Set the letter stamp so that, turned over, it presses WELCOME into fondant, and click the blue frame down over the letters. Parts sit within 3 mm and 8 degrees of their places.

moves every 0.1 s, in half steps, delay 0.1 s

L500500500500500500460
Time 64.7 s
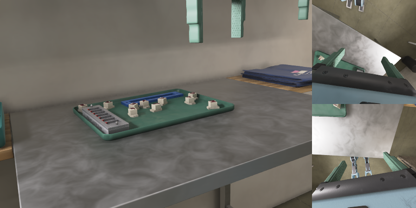C515 R596503443499600500571501570110e666463474 L524510376501600500428500430110e508472303

L489504498500496500460
L469510492500490500460
L447520487500484500460
L428528483500478500460
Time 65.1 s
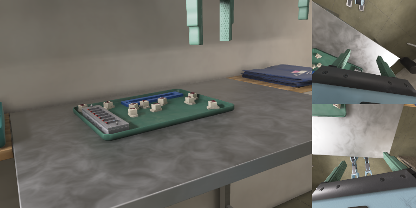C515 R597503443499600500571501570110e666463474 L520511375501600500432500427071e507473302

L416534479500474500469
L412538478500472500500
L409542477500472500500e498522477
L407546478501472502500
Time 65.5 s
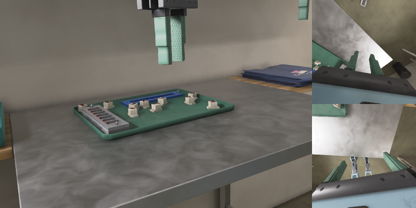C515 R596503443499600500571501570110e666463474 L502519371501600500448500415033e506479296

L407546478501472502500
L410550479500472500500
L410552479501472502500
L409556477501472502500
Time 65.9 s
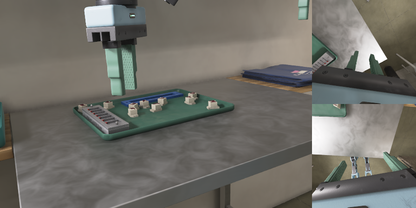C515 R596503443499600500571501570110e666463474 L481529366501600500467500406033e505484294

L409558477501472502500e495512510
L410560479499472503500e493510522
L412558480499472503500
L417558483500474500500
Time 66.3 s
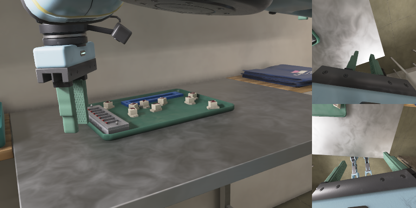C515 R596503443499600500571501570110e666463474 L462542361500600500487500401033e504488296

L431550486501478502500
L450536492501484502500
L473520495
L489508500501498502500
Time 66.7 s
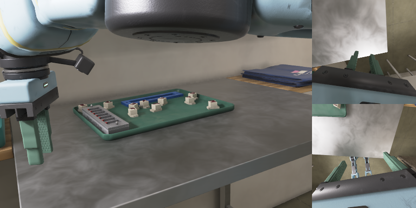C515 R596503443499600500571501570110e666463474 L449552358501600500502500400033e502493302

hold
hold
hold
B501501497
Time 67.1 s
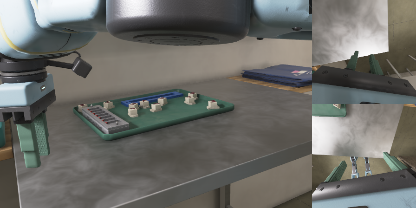C515 R596503443499600500571501570110e666463474 L448553358500600500503500400033e502493303

B503505488
L500500500 B506510475
B509515462
B512520452
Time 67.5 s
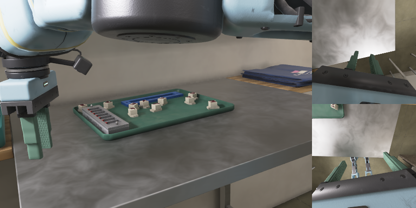C515 R599503444499600500575501566110e668463473 L446552367500600500497500400033e498493308

B515524443
B517526434
B518528428
B519529425
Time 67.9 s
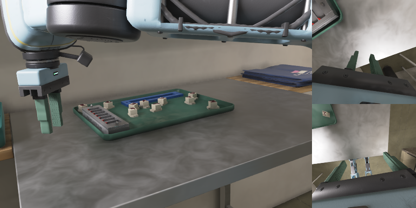C515 R605503448499600500586501552110e678463464 L441552400500600500479500402033e483493330

B520530424
B520530423
B519529426
B518527431
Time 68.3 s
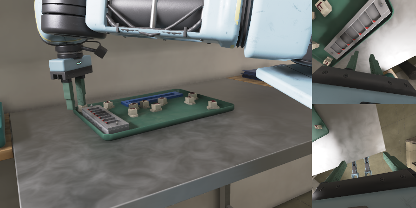C515 R614503452499600500595501531110e689463450 L443553442500600500457500410033e468493364

B516525437
B514522445
B511518455
B508513467
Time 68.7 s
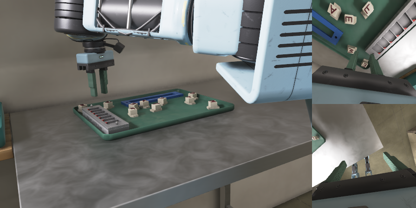C515 R621503453499600500599501513110e696463437 L452553475500600500442500419033e462493395

B505508479
B502504490
hold
hold
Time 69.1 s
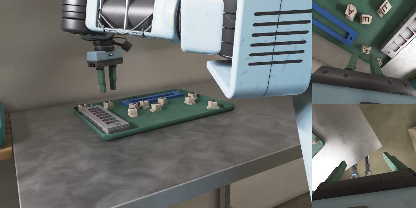C515 R624503453499600500600501507110e697463432 L456553484500600500437500422033e462493407

hold
hold
hold
L497514497
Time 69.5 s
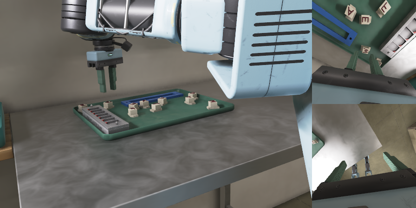C515 R624503453499600500600501508110e697463432 L456552484500600500437500422033e462493407

L494526496
L494536496
L495540498
L497538499
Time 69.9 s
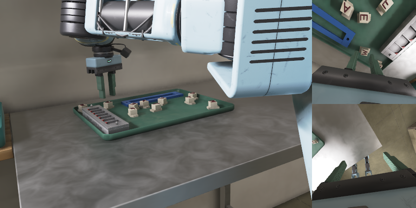C515 R624503453499600500600501508110e697463432 L455558483500600500437500422033e461495406

L500532500
L500520500
L500514500
hold
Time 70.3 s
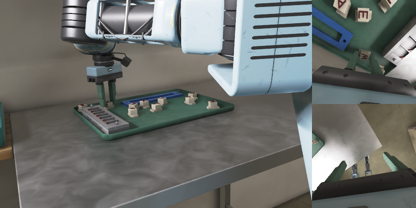C515 R624503453499600500600501508110e697463432 L455564483500600500437500422033e461498407

hold
L500500500500500500467
hold
hold
